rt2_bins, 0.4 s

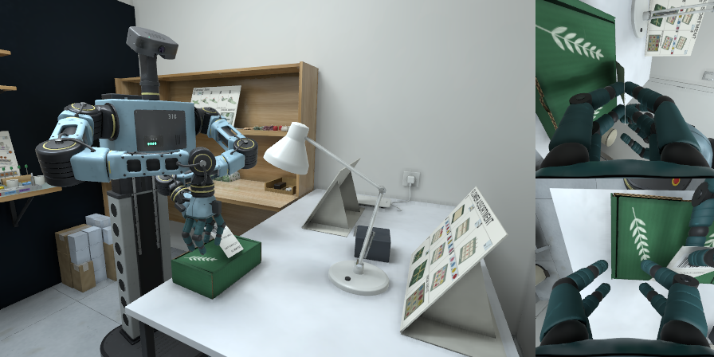R 495 -123 881, 0 0 -100, -22 98 0, 42, tips 19 -29 131, 19 29 131, -19 29 131, -19 -29 131. L 435 -42 893, 86 15 -49, 49 8 87, 0, tips 18 5 130, 19 -6 129, -19 -5 130, -19 6 130. Base. Camera 1084 -568 1212, -63 75 -21, 77 64 1

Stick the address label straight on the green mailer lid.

0 130 166 118 129 128 121 156 128 129 128 128 127 128 128 127 127 128 129 128 115 126 109 127 129 128 255 128 128 128 128 128 128 128 128 128 128 128 128 128 128 128
